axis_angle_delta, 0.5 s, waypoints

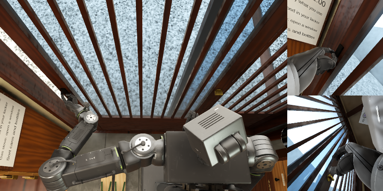R 253 -10 981, 94 -34 2, 1 7 100, 26, tips 13 21 104, 18 59 105, 4 59 105, -11 60 102, -23 61 92. L 363 563 943, 93 7 -37, 7 -100 -3, 0, tips 28 -65 79, 25 -94 101, 5 -33 54, -8 -32 49, -18 -31 46. Camera -32 213 1982, 35 0 -94, 1 -100 0

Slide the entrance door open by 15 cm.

right position: 0.2 0.0 -0.1; rotation: 0.31 0.92 0.26 0.1; gripper: 2.6; thumb: 0.0 0.0 0.0; index: 0.0 0.0 0.0; middle: 0.0 0.0 0.0; ring: 0.0 0.0 0.0; little: 0.0 0.0 0.0
left position: -1.7 -0.2 0.1; rotation: -0.18 0.13 -0.98 3.1; thumb: 0.0 -0.1 0.0; index: -0.1 2.3 0.5; middle: 0.0 0.0 0.0; ring: 0.0 0.0 0.0; little: 0.0 0.0 0.0
